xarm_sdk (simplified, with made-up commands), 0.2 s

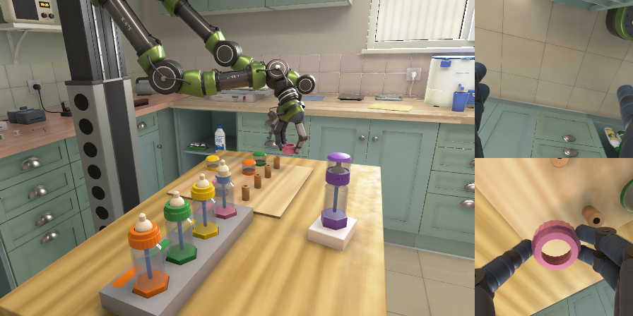R 651 -115 955, 0 0 -100, -77 64 0, 39, tips 0 -28 145, 12 29 147, -12 29 146. L 601 222 895, 0 0 -100, -100 0 0, 126, tips 0 75 145, 12 -74 147, -12 -74 147. Base. Camera 748 -1087 1262, -26 91 -33, 96 26 -2
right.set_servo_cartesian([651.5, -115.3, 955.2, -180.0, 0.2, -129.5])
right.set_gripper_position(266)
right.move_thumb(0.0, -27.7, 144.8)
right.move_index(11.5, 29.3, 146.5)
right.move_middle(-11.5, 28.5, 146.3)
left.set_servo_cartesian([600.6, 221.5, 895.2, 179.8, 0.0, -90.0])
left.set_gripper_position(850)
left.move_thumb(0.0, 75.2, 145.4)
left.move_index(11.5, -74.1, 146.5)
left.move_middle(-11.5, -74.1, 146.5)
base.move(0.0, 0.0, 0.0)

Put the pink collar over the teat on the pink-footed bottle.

right.set_servo_cartesian([632.8, -173.3, 987.6, -180.4, -0.1, -128.7])
right.set_gripper_position(169)
right.move_thumb(0.0, -15.4, 141.6)
right.move_index(11.5, 18.9, 144.0)
right.move_middle(-11.5, 18.0, 143.8)
left.set_servo_cartesian([601.0, 221.4, 895.2, 179.8, 0.0, -90.0])
base.move(0.1, 0.0, 0.0)
